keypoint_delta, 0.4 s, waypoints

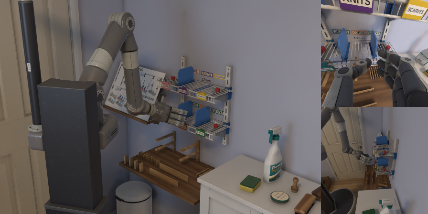R 102 758 1947, 81 38 44, 50 -10 -86, 14, tips 0 -20 176, 30 18 178, 0 18 178, -30 18 178. Base. Camera 1131, 0 34 94, 100 0 0

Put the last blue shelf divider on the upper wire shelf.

R558624437489505511496506505t500500500i500500500m500500500r500500500 B500500500
